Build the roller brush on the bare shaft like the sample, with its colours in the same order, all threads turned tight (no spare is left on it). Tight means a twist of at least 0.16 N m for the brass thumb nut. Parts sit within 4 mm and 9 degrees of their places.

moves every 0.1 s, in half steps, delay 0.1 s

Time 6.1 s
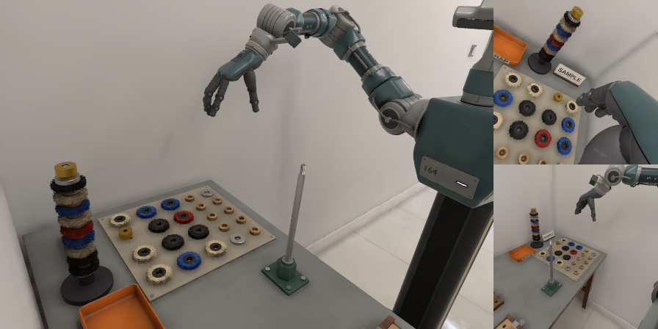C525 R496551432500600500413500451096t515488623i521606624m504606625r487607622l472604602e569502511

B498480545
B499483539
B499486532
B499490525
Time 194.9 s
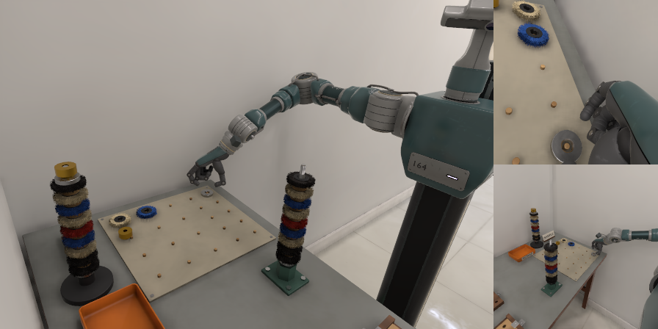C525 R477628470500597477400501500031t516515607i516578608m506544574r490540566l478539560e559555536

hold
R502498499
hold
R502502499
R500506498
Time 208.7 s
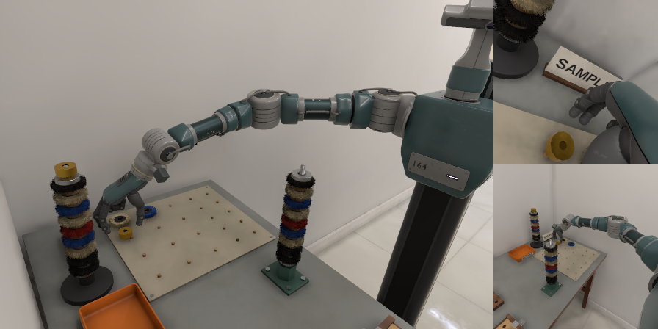C525 R431623411500600500409500459059t515510624i524584625m506584625r490540566l479540559e518559472

hold
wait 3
R504504499t500504500i500496500m500496500
R504514499t500505500i500495500m500495500
R506520501t500505500i500495500m500495500
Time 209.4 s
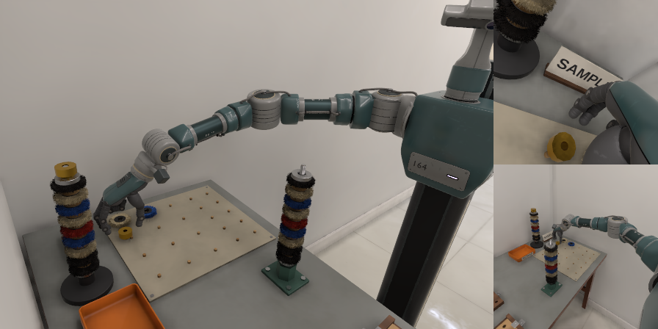C525 R431624411500600500409500459055t515512624i524582626m506582625r490540566l479540559e518560471

R506520501t500504500i500495500m500495500
R504516501t501500500i500499500m500499500
R504510499t500505500i500497500m500498500r500500499
Rt500501500i500498500r500500501
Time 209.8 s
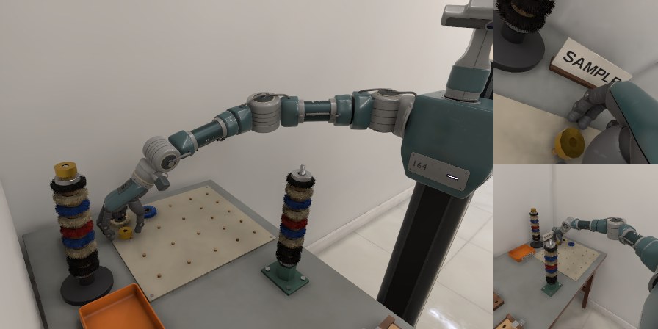C525 R432628411500600500409500458047t515515624i524577626m506577625r490540566l479540559e518562471

Rt500502500m500498500r499500500
Rm500499500r500500501
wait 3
R504498501
R503498503
hold
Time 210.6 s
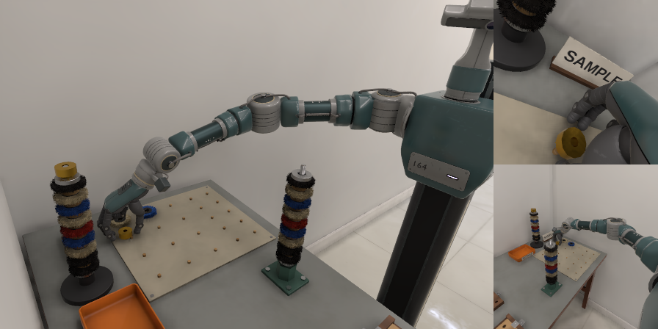C525 R432628411500600500409500459043t515518624i524576626m506575625r490540566l479540559e519562471

hold
hold
Rt500505500i500495500m500495500
hold
Rt500505500i500494500m500495500
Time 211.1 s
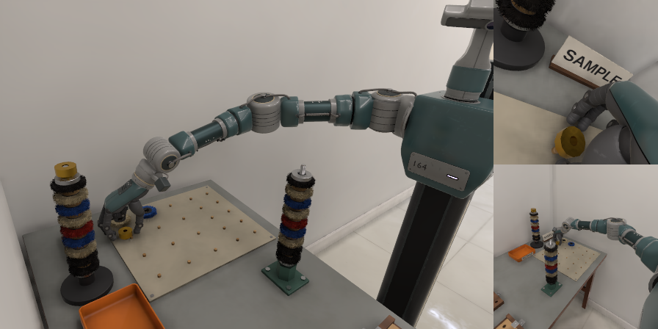C525 R432628411500600500409500459041t515519624i524574626m506574625r490540566l479540559e519562471

Rt500504500i500494500m500495500
Rt500504500i500494500m500495500
Rt500499500i500494500m500495500
Ri500499500m500495500
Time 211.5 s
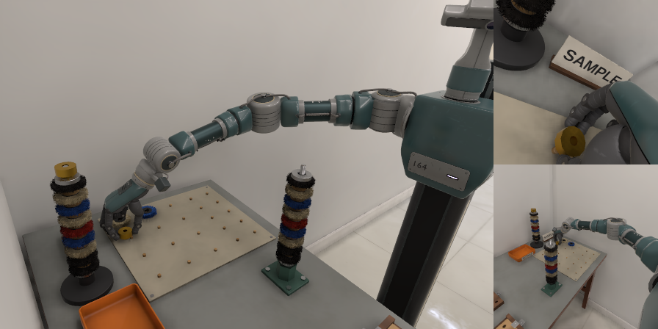C525 R432628411500600500409500459029t515523625i524567626m506567625r490540566l479540559e519562471

Rt500507499i499497499m500499499r500500499
Rt501516497i499495498m500498498r500500497l500500498
hold
Rt501512497i499494498m500496498r500500497l501500497
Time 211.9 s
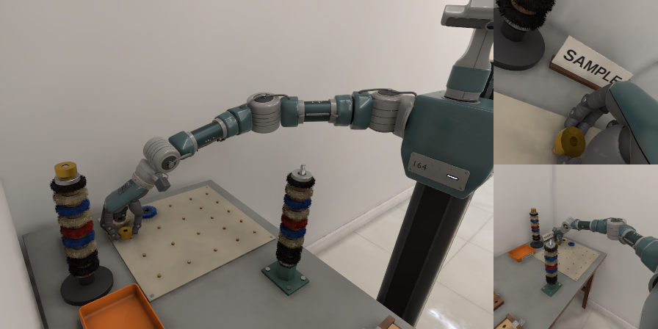C525 R432628411500600500409500459027t515525624i524566626m506566625r490540565l479540558e519562471

R504494499i499493498r500500497
R504484499r500500497l501501498
R504468499r500500497l500500498
R506444500
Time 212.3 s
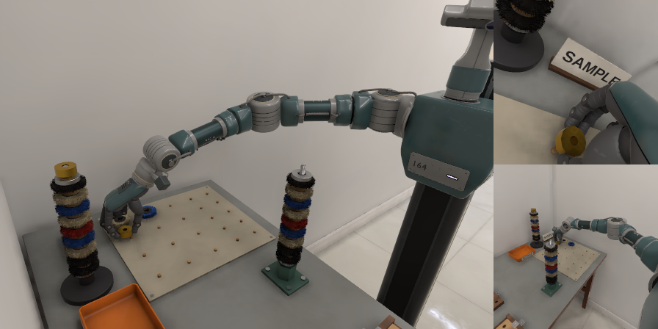C525 R432627411500600500409500459026t515525624i524566625m506566625r490540561l479540555e519561471

R513422497r500500497l500500498
R531410491500496500500t502512497i499492498m500495498l500501498
R550410488500490500500t502514497m500494498r500501498l500501498
R568418484500484500500t502516496i498491498m500493498l500501498
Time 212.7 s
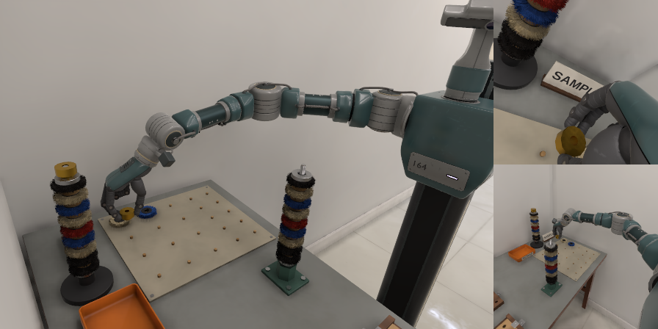C525 R435613410500600500409500458026t515525624i524566625m506566625r491540558l479540553e519555476

R579428481500480500500r499501499
R584434478500476498500r499501499l500501499
R586436478500474498500e512474534
R586436478500470498500
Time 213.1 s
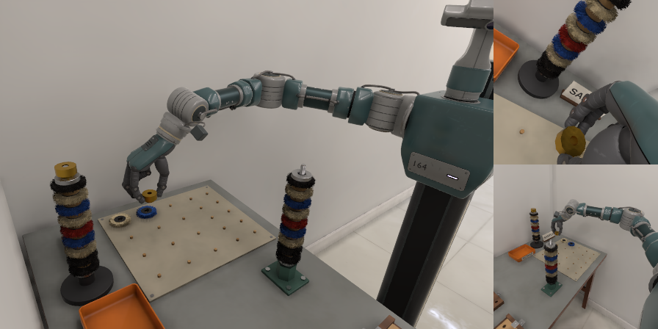C525 R453595406500600500418500443026t515525624i524566626m506566625r490541557l478542551e521549487

R588436477500468498500r500502499
R586434476500468500500
R586434476498468500500
R586436478499468498500
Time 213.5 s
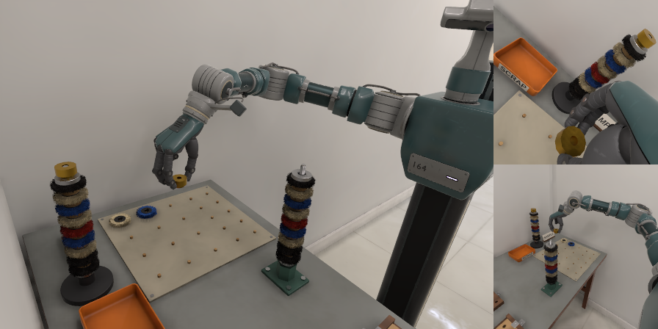C525 R471581401499600500433499426026t515525624i524566626m506566625r490543556l478542551e524544493

R586436478500468498500
R586436476500468498500
R586436476500470498500
R586436476500472500500
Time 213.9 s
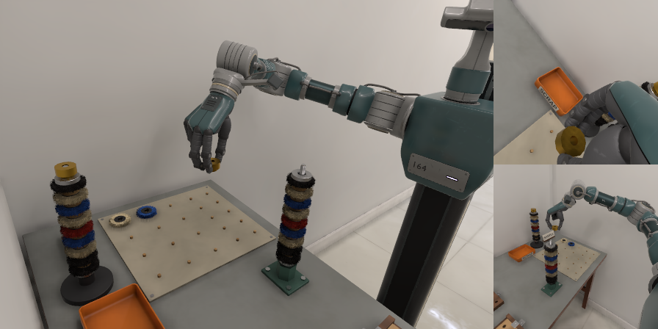C525 R489568396500600500453500412026t515525624i524566626m506566625r490543556l478542551e525541494

R588438477500474500500e500474490
R593448476500476498500e500474490
R597462477500480498500
R595478476500486500500
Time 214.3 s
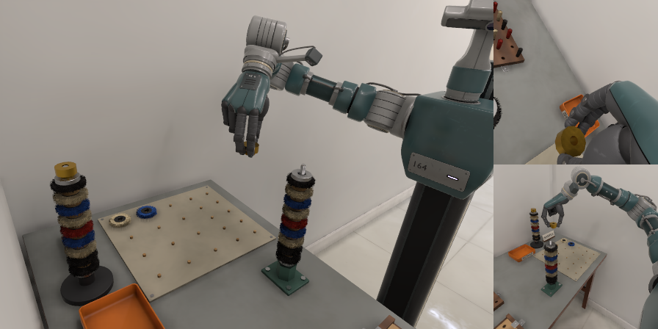C525 R506557392500600500468500405026t515525624i524566626m506566625r490543556l478542551e525536492

R588490477
R568500482500498498500
R548502489
R524502496
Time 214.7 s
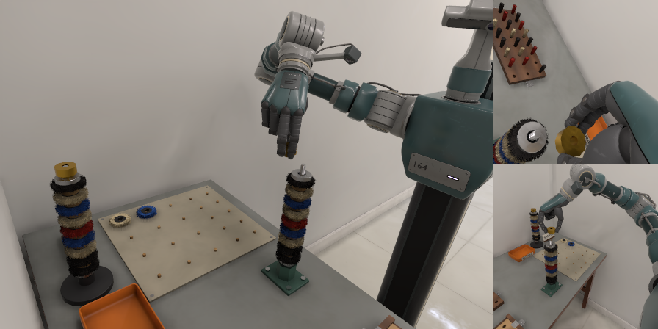C525 R525554387500600500475500403026t515525624i524566626m506566625r490543556l478542551e524533489

R509500498
hold
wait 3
R502500499
hold
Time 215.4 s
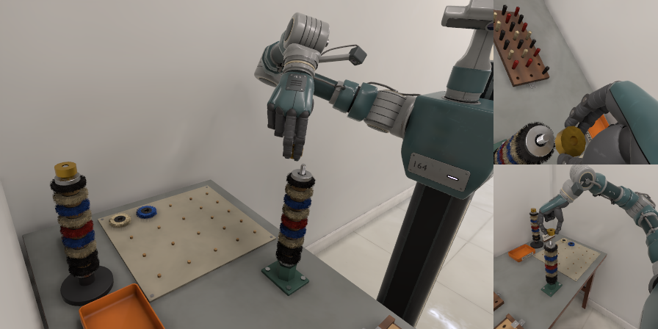C525 R527555387500600500475500403026t515525624i524566626m506566625r490543556l478542551e524533488

hold
hold
R517500496
R531500493
R531500493
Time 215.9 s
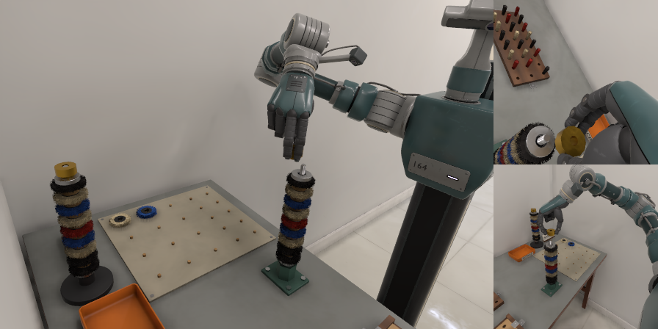C525 R527555387500600500474500403026t515525624i524566626m506566625r490543556l478542551e524533488

R522500495
R511502497
R504504499
hold
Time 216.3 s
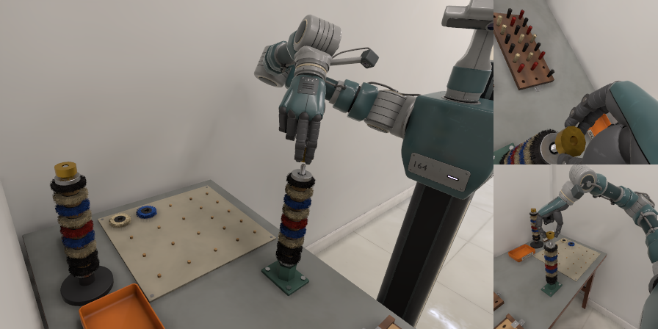C525 R532555385500600500474500403026t515525624i524566626m506566625r490543556l478542551e524532486

hold
hold
R504500499
R504504499
R504506501
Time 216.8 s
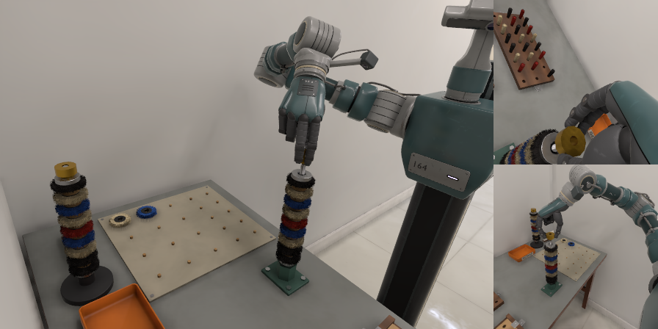C525 R532556386500600500475500403026t515525624i524566626m506566625r490543556l478542551e524532487

R504506501
R504504499
R502504499e502498507
R502506499
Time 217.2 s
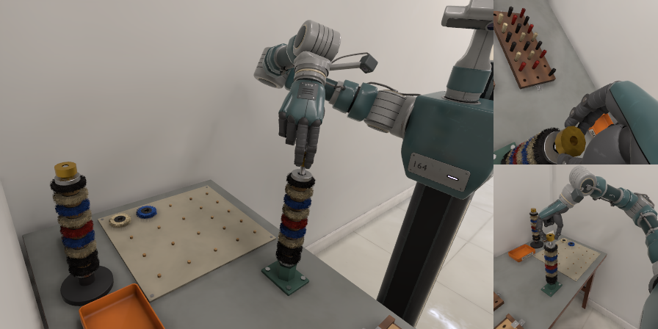C525 R532558386500600500474500403026t515525624i524566626m506566625r490543556l478542551e524533487

R504504501
R504506501
R502506499
R502506499
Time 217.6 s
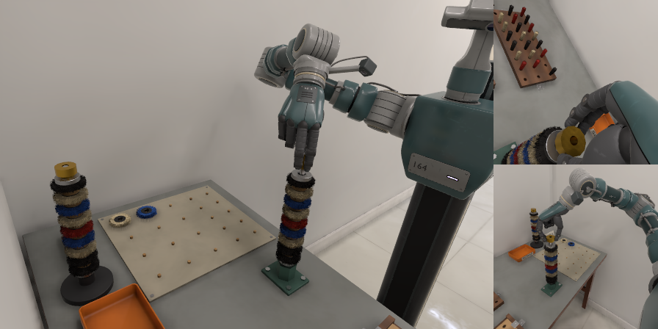C525 R532559386500600500474500403026t515525624i524566626m506566625r490543556l478542551e524533488

R504504499
R504504501
R504506501
R504506499
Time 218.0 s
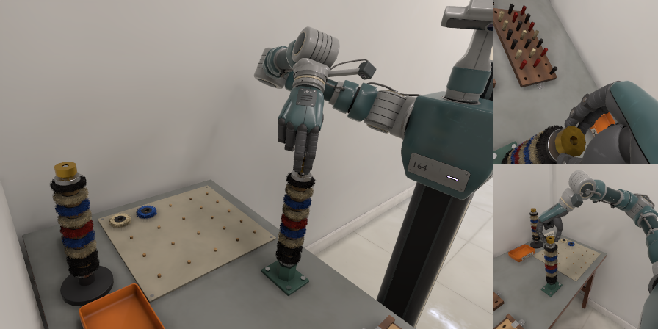C525 R532561386500600500475500403026t515525624i524566626m506566625r490543556l478542551e524533488

R502498499
hold
hold
hold
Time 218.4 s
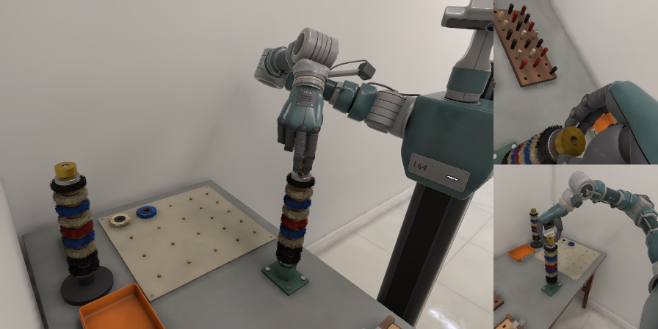C525 R532561386500600500474500403026t515525624i524566626m506566625r490543556l478542551e524533488

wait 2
R504498501500504502500
R504498501500512502500i499490497
R504500499500526500500t502517496
R504500499500542500500
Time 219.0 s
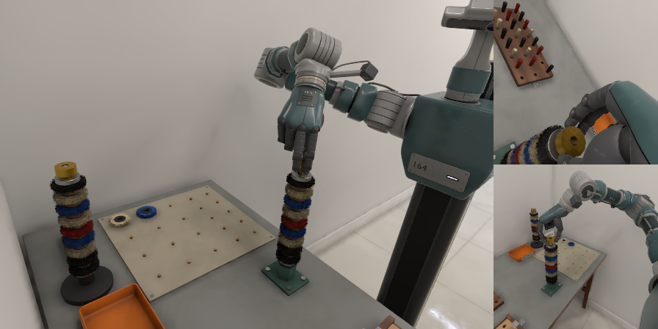C525 R532561386500600500471500404026t515525624i524566626m506566625r490543556l478542551e524533488

R504500499502568500500
R504500499502592500500
R504500499500604500500e504444433
R504500499500606500500
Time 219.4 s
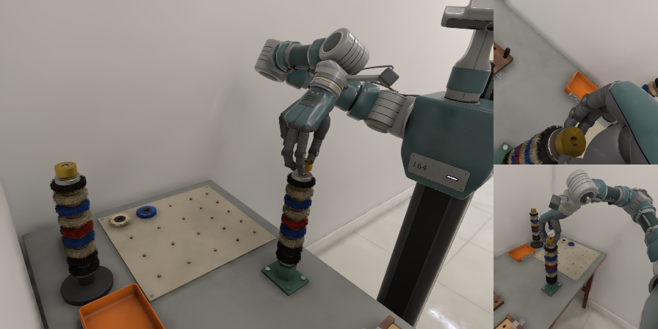C525 R532561386500600500423500437026t514525624i524566625m506566625r490543556l478542551e524527481

R504500499502606500500e518436412
R504502499504606501500e540410415
R504502499504606501500t505517496m499493498e566390420
R504502501502606500500e577398422
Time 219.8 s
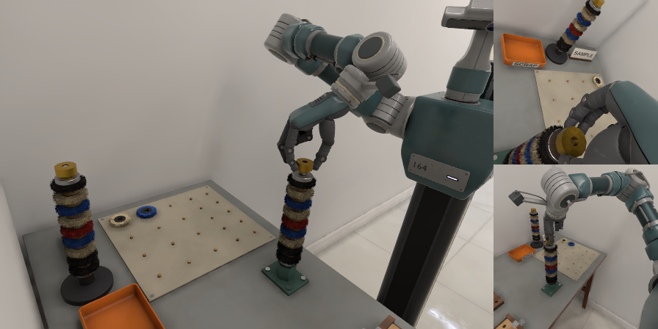C525 R532561386500600500401500511026t514525624i524565625m506566625r490543556l478542551e529511463

R502502500502606500500e565432423
R500502500500606500500e551460426
R500502500500606500500
R502502500500606498500e514504444
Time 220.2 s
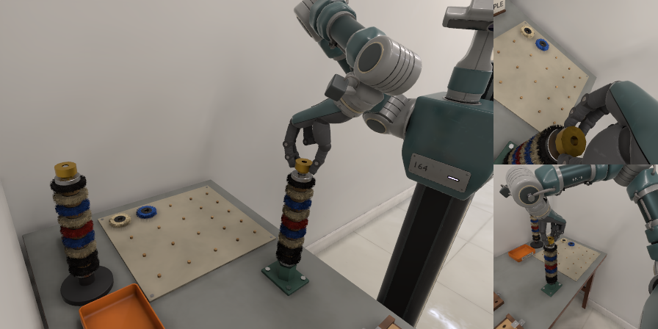C525 R532561386499600499438500579025t515525624i524566625m505565625r490543556l478542551e543495447

R502502499500606498500
R504502499500606500500
R504502499500606500500
R502502499500606498500
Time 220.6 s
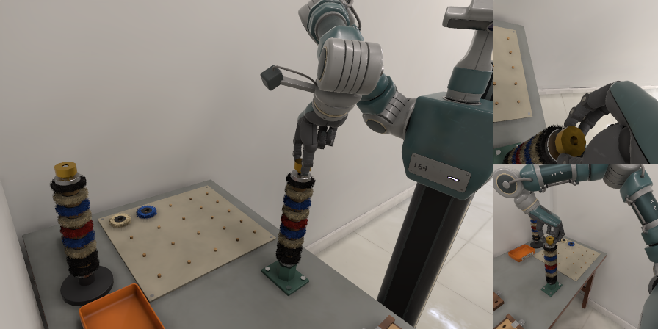C525 R532561386499600500513500599025t515525624i524566625m505565625r490543556l478542551e544497438

R502502499499606498500
R502504499498606500500e457532541
R502502500498606500500e443544562
R500502500499606498500e448544576
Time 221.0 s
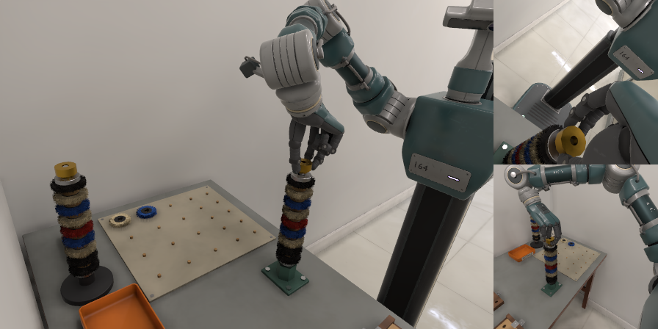C525 R533561385499600500573501568025t515525624i524566625m505565625r490543556l478542551e539501441

R502504500498606500500e458540586
R504502499498606500500e470532596
R502502499498606500500e479530602
R500502498498604500500
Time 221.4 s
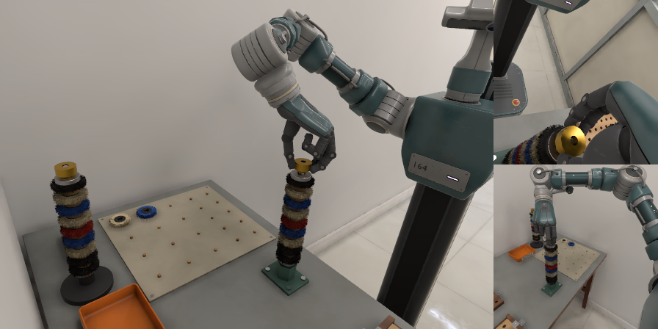C525 R532561386499600501599501486025t515525624i524566625m505565625r490543556l478542551e530509459

R502502500498586500500e499516584
R502502500498564500500e499518564
R502502499498536500500
R502502499
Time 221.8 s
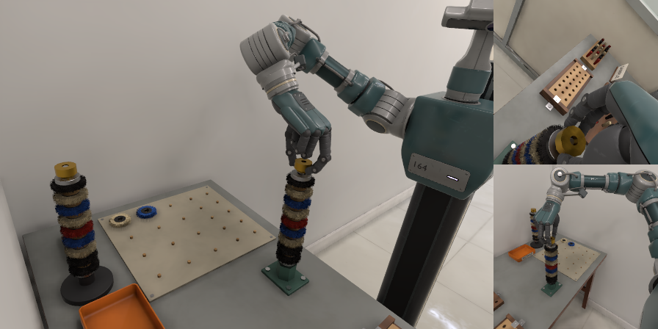C525 R532561386500600500576500435025t515525624i524566625m505565625r490543556l478542551e530512476

hold
hold
R504502501498500501500t502513497i499492498m500496499
R504500501498496501500t501504499i499497499m500499499
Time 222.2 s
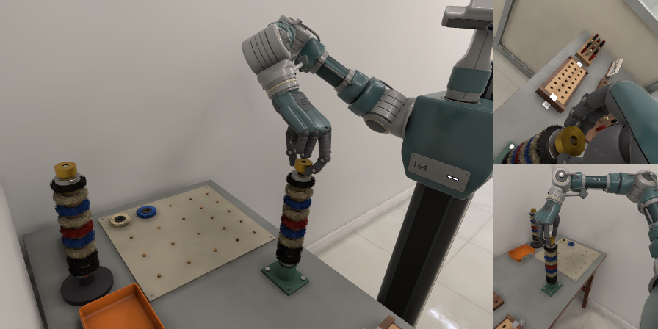C525 R532561385500600500574500433025t515525624i524566625m505565625r490543556l478542551e530512477

R504500501500476502500t500499500i500501500m500501500
R504500501500452500500t500499500i500501500m500501500
R502500499500426500500t499498500i500502500m500502500
R502500500500408500500t499498500i500502500m500502500
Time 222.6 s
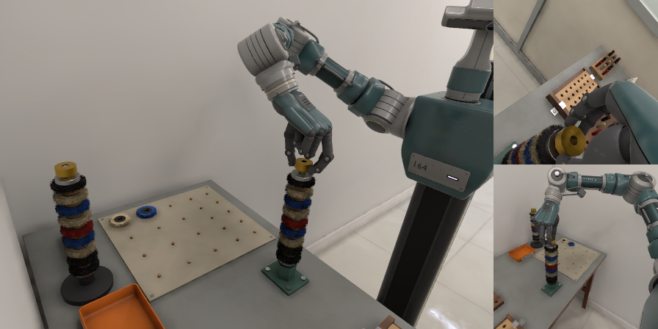C525 R533561386500600500589500454029t516523624i525568626m505567625r490543556l478542551e528513474

R502500499500398500500t499495500i500506500m500506500r500499501l500499501
R504500499500398500500t500494500i500507500m501508500r500499502
R504500501500398500500t500496500i499506500r500498506l501498505e506504417
R502500500500398502500r500499504l501499503e517490426
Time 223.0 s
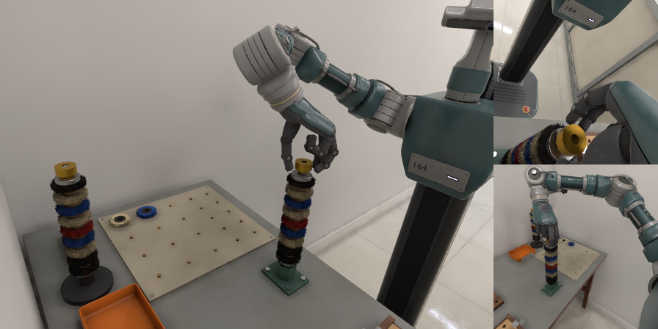C525 R532562386500600499596500527041t515518624i525574626m506574625r490542557l478541552e526517456

R502498499501400502500r500498504l501499506e542452432
R502498499501404502500r500498503e566418440
R504496501500404502500r500499503l500499504e567424455
R501498502500400502500r500500502e546452474
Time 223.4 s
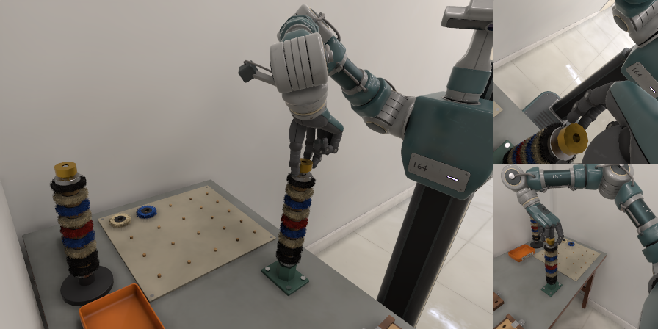C525 R532561385500600499553501585044t515517624i524576626m506576625r490539563l479539558e535507441

R500500502500398500500
R500498498500398500500r500501501e511484507
R502498499500398500500r500501501e520470517
R507498498500398502500r500501501e517468531
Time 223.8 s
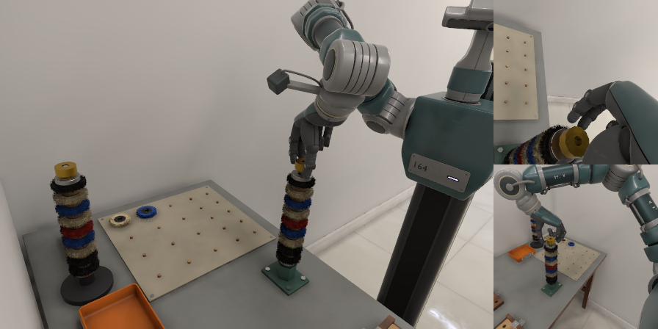C525 R532561386500600499479501598044t515517624i524576626m506576625r490540565l478539560e541499439

R506498500500398502500
R502500499500398500500
R500500498500398500500e483504568
R504498499500398500500
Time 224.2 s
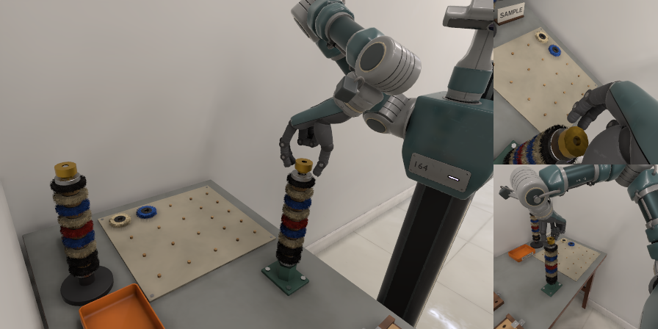C525 R532562385500600499416500555044t515517624i524576626m506576625r490540566l479539560e542496449

R506498500500398500500
R504500499500398500500
R504500501500398500500
R504498501500398500500
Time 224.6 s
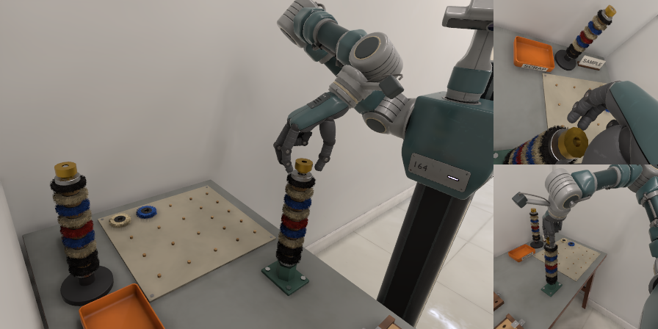C525 R532561385500600500402500480044t515517624i524576626m506576625r490540566l479539560e536501467

R504498499498398500500
R502500499498400500500
R502500500500414500500e488556557
R502500500500434500500
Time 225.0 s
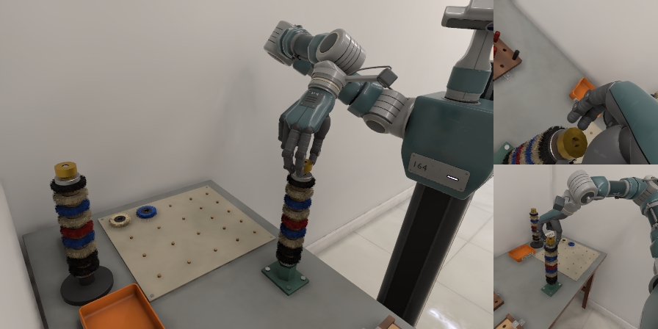C525 R532561385500600500442500419044t515517624i524576626m506576625r490540566l479539560e530516485

R504498499498462500500
R502500499498486500500
hold
hold
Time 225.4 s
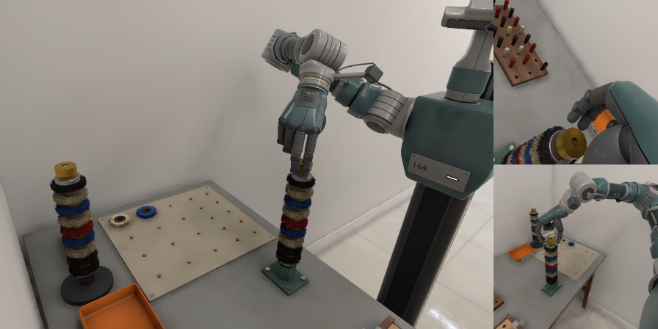C525 R532561385499600499463499407044t515517624i524576626m506576625r490540566l479539560e529521490

R504498501500508498500t500502500i500498500m500499500
R503498503502512499500t500505500i500495500m500495500
R504500501502508500500t500505500i500495500
Rt500505500i500495500m500495500
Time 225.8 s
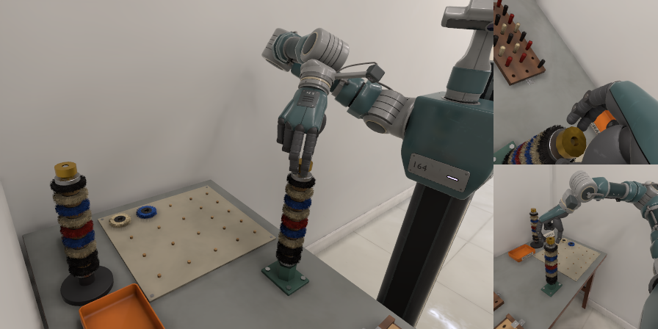C525 R532561386500600500459500409040t515519624i524574626m506574625r490540566l479539560e529520490

Rt500504500i500495500m500496500
Rt500504500i500495500m500496500
Rt500505500i500494500m500496500
R502498499500504500500t500499500i500494500m500495500
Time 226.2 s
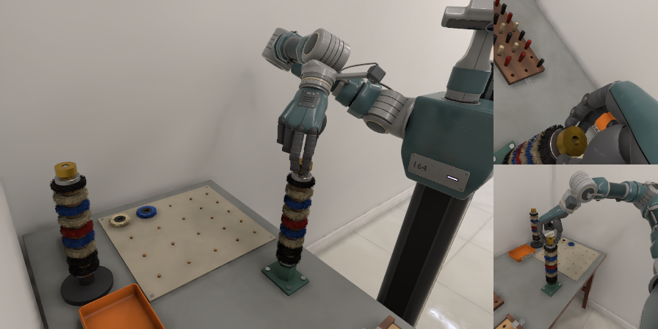C525 R533561386500600500458500409029t515524625i524568626m506568625r490540566l479539560e529520489

R502498499500518500500t500503499i500498499m500499499
R502500500500538500500t501511497i499497498m500497498r500500499l500501498
R504500501500566500500t502519495i499495498m500495498r500500497l501500497e512456468
R504500499502590500500t502519495i499493498m500493497l501501497
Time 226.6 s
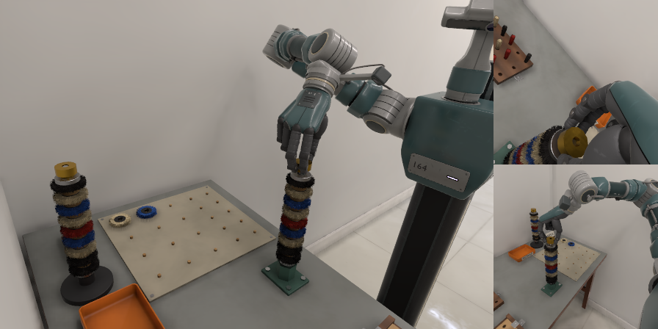C525 R532561386501600500440500420026t515525624i524565625m506567625r490540565l478539559e529518488

R505498497502600500500t502517496m500492497r500500497l501501497
R502498499501602502500t502516496i499492498r500500497e526436412
R500498500501604502500r500500497l500500498
R502498500502604500500r500500497l500500498
